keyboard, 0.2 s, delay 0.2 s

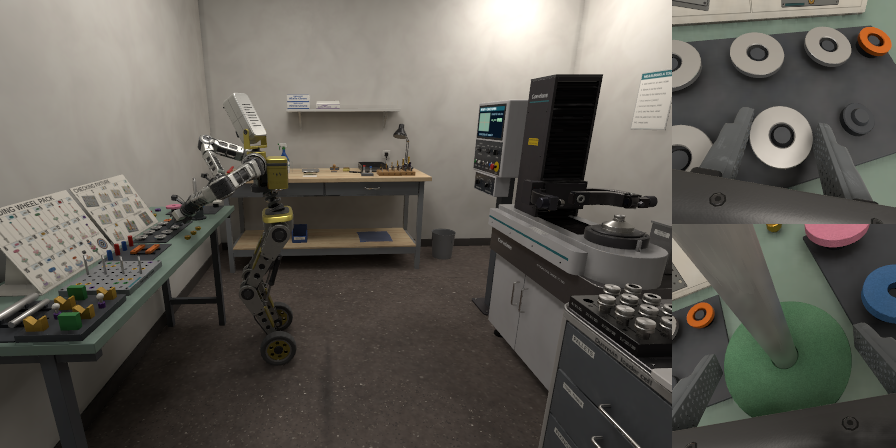R -782 436 1998, -76 65 10, 13 0 99, 110. L -818 499 1757, -71 64 30, 39 1 92, 50. Base. Camera 501, 0 27 96, 100 0 0

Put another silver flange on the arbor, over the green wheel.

R> d15 r19 s2 L> r21 w2 x10
